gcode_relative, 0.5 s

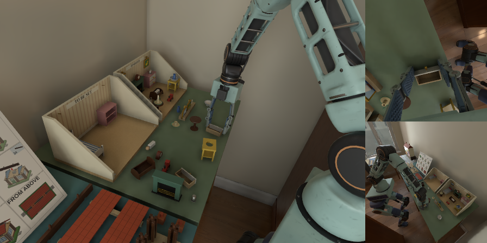R 454 -245 22, -1 9 -100, -98 -18 0, 59. Base. Camera 103 436 557, 50 -65 -58, -74 -66 10

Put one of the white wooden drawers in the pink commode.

G91 G1 X1.3 Y11.4 Z43.9 A-0.5 B-0.3 C-3.8 S54.8
